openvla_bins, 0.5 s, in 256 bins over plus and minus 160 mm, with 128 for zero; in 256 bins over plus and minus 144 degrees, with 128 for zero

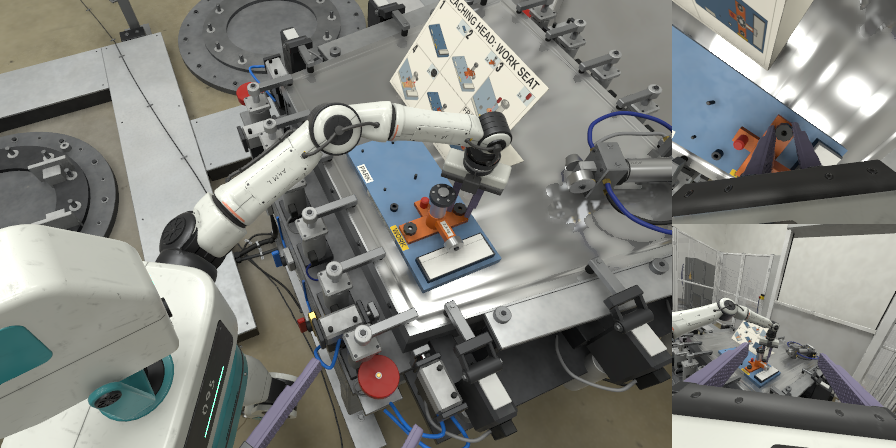R 28 207 513, 57 -67 47, 82 40 -42, 128. L 293 -37 1042, 1 51 86, 92 34 -22, 31. Base. Camera 939, -3 -52 -86

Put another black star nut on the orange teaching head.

128 128 128 128 128 128 255 128 128 128 128 157 175 0 128 128 128
